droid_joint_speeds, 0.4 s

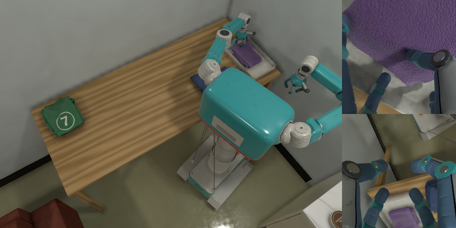R joints 90 43 -57 119 103 -102 -6, 341 -100 1054, 0 0 -100, -19 98 0, 42, tips 0 -28 124, 28 0 123, 0 28 123, -28 0 123. L joints 70 39 -64 25 -90 82 -108, 604 408 823, -4 -12 -99, -26 -96 12, 32, tips 0 21 123, 75 0 122, 0 -24 123, -75 0 123. Torso joints 427. Base. Camera -748 -201 2351, 34 33 -88, 69 -72 0

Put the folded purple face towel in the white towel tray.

[0.00, 0.00, 0.00, 0.00, 0.00, 0.00, 0.00, 0.66, 0.000, 0.000, 0.000, 0.000, 0.000, 0.000, 0.000, 0.000, 0.000, 0.000, 0.000, 0.000, 0.00, 0.00, 0.00, -0.01, 0.00, 0.00, -0.01, 0.72, 0.000, 0.017, 0.000, 0.000, 0.000, 0.000, 0.000, 0.000, 0.000, 0.000, 0.000, 0.000, 0.000, 0.000, 0.000, 0.000]
